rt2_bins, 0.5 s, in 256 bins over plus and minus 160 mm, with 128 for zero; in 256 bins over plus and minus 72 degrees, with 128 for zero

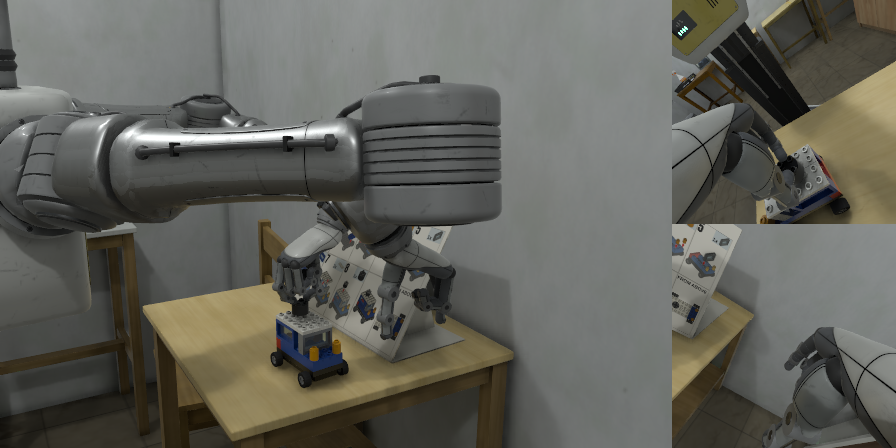R 522 -287 195, 2 9 -100, 99 -14 0, 56, tips 11 2 134, 16 100 136, 7 47 80, -11 43 71. L 527 23 128, 0 0 -100, 100 0 0, 6, tips 17 -35 122, 18 -66 124, 7 -48 72, -11 -45 64. Base. Camera -83 -928 566, 57 78 -25, 81 -59 0

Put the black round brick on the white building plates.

0 128 128 128 128 128 128 119 128 128 128 128 128 128 128 128 128 128 128 128 127 129 126 131 130 128 255 128 128 128 128 128 128 128 128 128 128 128 128 128 128 128
